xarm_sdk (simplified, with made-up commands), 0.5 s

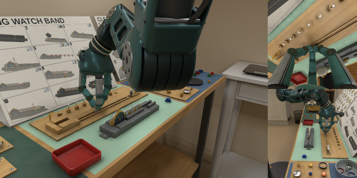R 341 -317 37, 0 0 -100, -100 -8 0, 4, tips 0 -11 153, 8 4 152, -9 5 153. Base. Camera 88 206 295, 25 -90 -35, -96 -28 3
arm.set_servo_cartesian([340.5, -317.4, 36.6, -180.0, -0.2, -85.5])
arm.set_gripper_position(21)
arm.move_thumb(0.0, -10.6, 152.9)
arm.move_index(7.8, 4.5, 152.5)
arm.move_middle(-9.4, 5.4, 152.8)
base.move(0.0, 0.0, 0.0)

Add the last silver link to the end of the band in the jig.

arm.set_servo_cartesian([340.3, -317.4, 48.5, -180.0, -0.2, -85.5])
arm.set_gripper_position(0)
arm.move_thumb(0.0, -8.6, 152.1)
arm.move_index(6.7, 4.4, 151.4)
arm.move_middle(-6.9, 3.7, 151.6)
